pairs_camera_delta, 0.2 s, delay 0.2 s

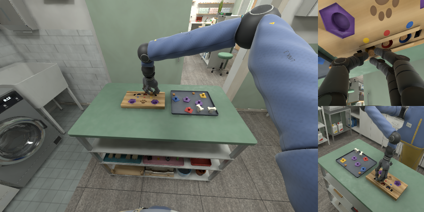R -57 -110 870, 2 40 92, -90 -38 19, 7, tips 0 -18 177, 15 17 178, -15 6 177. Base. Camera 556, 0 -74 -67

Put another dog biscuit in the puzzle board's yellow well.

position x=+1 y=+4 z=+4 rotation rx=+0.1 ry=+0.0 rz=+0.0 grip=-7 thumb thumb_x=+0 thumb_y=+3 thumb_z=-1 index index_x=+0 index_y=-6 index_z=-2 middle middle_x=+0 middle_y=+0 middle_z=+0 | base forward=+0 left=+0 turn_left=+0.0
